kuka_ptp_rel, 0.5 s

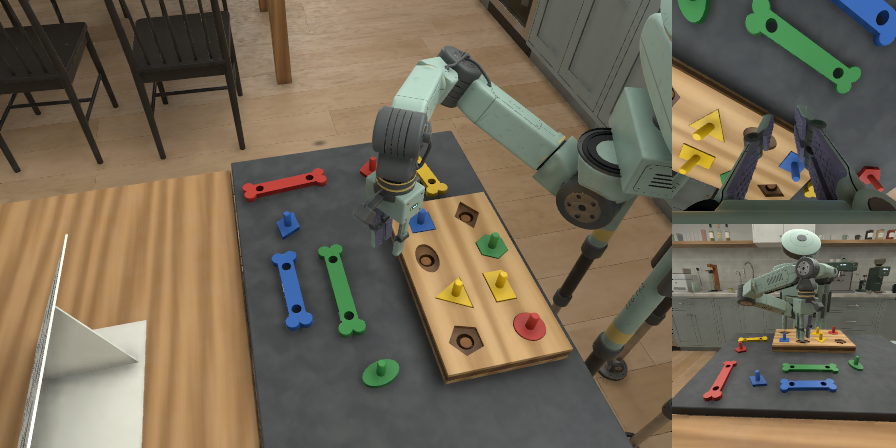R joints 31 108 -66 107 -64 106 28, 596 195 105, -1 0 -100, 83 -55 -1, 27. Torso joints 455. Base. Camera 555 788 822, 15 -64 -75, -98 -22 -1

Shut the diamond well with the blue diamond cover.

PTP_REL {A1 -0.30, A2 1.07, A3 -6.87, A4 -17.31, A5 -5.26, A6 0.03, A7 -18.74}
